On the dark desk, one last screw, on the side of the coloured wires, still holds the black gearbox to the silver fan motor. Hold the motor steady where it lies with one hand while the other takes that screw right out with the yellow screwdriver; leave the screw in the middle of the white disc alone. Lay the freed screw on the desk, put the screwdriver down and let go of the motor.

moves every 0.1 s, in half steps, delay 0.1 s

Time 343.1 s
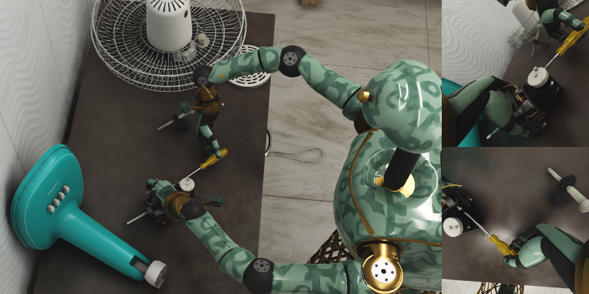C560 R506890469541538417470591527010t513526605i517549606m504549605e549835500 L475890438488599512560517422071t504501603i519416606m504419605e527838372

Re502512504
hold
hold
hold
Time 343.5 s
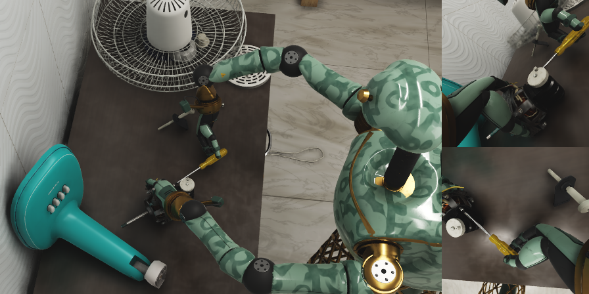C560 R505889469540537416469592526010t513526605i517549606m504549605e550836501 L475890438488599512560517422071t504501603i519416606m504419605e527838372

hold
R502502498
hold
R500500496
R500500494
R500500494
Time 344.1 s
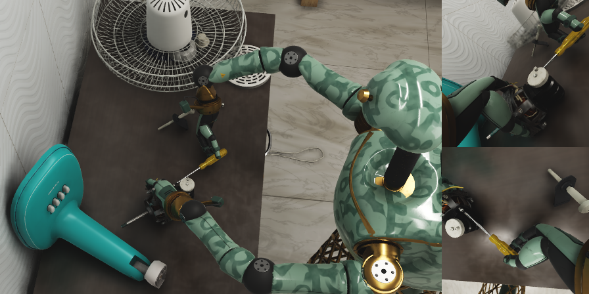C560 R505890469540537416469592526010t513526605i517549606m504549605e550836500 L475890438488599512560517422071t504501603i519416606m504419605e527838372

R498500496
hold
hold
hold
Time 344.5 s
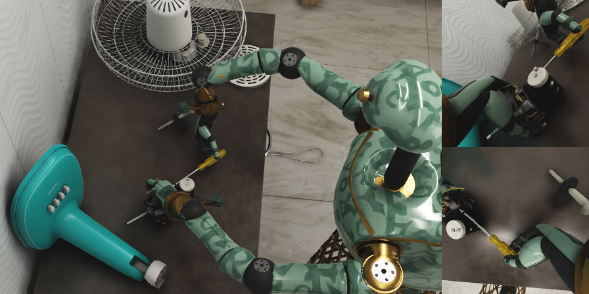C560 R505890468540537416469592526010t513526605i517549606m504549605e549836500 L475890438488599512560517422071t504501603i519416606m504419605e527838372

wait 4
R500500496
R500500494502500502500
R500496494512500508500
R500494496521500517500
R502492494531500525500
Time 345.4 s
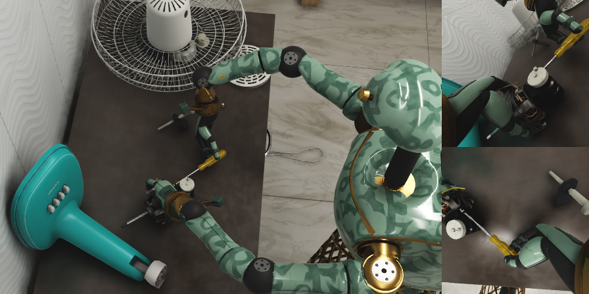C560 R505890468539541418467590529010t513526605i517549606m504549605e550835500 L475890438488599512560517422071t504501603i519416606m504419605e527838372

R502492494541500531500
R504492494549502538500
R504492492553500542500e514430486
R504492490555500544500
